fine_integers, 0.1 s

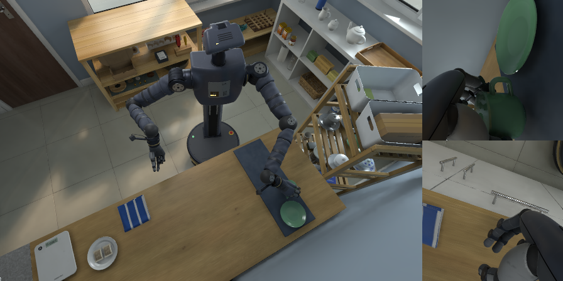R 496 -395 150, 94 0 -33, -33 0 -94, 24, tips 15 27 124, 24 66 125, 6 66 126, -10 40 66, -22 39 59. L 664 337 62, -29 55 -78, -83 -56 -9, 65, tips 17 -10 125, 21 -90 128, 3 -89 125, -12 -89 122, -28 -90 109. Base. Camera 887 -145 1201, -45 6 -89, 12 99 1
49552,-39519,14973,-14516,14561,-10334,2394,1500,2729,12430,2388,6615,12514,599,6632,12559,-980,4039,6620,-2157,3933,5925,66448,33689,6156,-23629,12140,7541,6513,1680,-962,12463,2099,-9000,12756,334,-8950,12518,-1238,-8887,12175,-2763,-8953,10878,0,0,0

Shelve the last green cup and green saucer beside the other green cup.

49485,-39538,14993,-14510,14557,-10336,2427,1510,2767,12424,2384,6603,12512,594,6693,12552,-986,4022,6568,-2124,3925,5937,66403,33605,9440,-23626,12112,7524,5024,1520,-2756,12268,2097,-8828,12777,388,-7518,12330,-1225,-8651,12179,-2772,-9042,10916,9,0,0
